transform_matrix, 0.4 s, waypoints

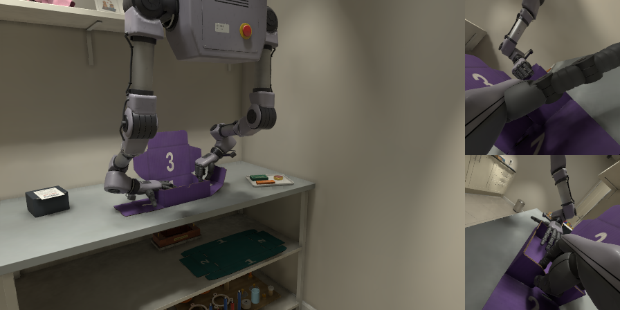R 267 -88 52, 0 21 -98, 0 98 21, 0, tips 15 36 124, 21 52 125, 5 45 63, -12 43 56, -28 40 51. L 267 103 -5, 9 -47 -88, 1 88 -47, 96, tips 122 -1 32, 28 -127 113, 5 -132 118, -18 -127 112, -45 -123 84. Base. Camera -894 579 461, 79 -57 -21, -58 -81 0
right matrix: -1.000 -0.002 0.004 0.267 -0.001 0.978 0.209 -0.088 -0.004 0.209 -0.978 0.052; gripper: 0.000; thumb: 0.015 0.036 0.124; index: 0.021 0.052 0.125; middle: 0.005 0.045 0.063; ring: -0.012 0.043 0.056; little: -0.028 0.040 0.051
left matrix: -0.996 0.011 0.087 0.267 -0.032 0.881 -0.472 0.103 -0.082 -0.473 -0.877 -0.005; gripper: 0.096; thumb: 0.122 -0.001 0.032; index: 0.028 -0.127 0.113; middle: 0.005 -0.132 0.118; ring: -0.018 -0.127 0.112; little: -0.045 -0.123 0.084
base: 0.000 0.000 0.000

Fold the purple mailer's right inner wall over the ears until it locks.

right matrix: -1.000 -0.002 0.004 0.266 -0.001 0.978 0.209 -0.095 -0.004 0.209 -0.978 0.103; gripper: 0.011; thumb: 0.015 0.026 0.124; index: 0.022 0.065 0.125; middle: 0.005 0.044 0.068; ring: -0.012 0.041 0.060; little: -0.028 0.039 0.054
left matrix: -0.997 0.004 0.077 0.262 -0.034 0.877 -0.480 0.104 -0.069 -0.481 -0.874 -0.012; ring: -0.018 -0.127 0.113
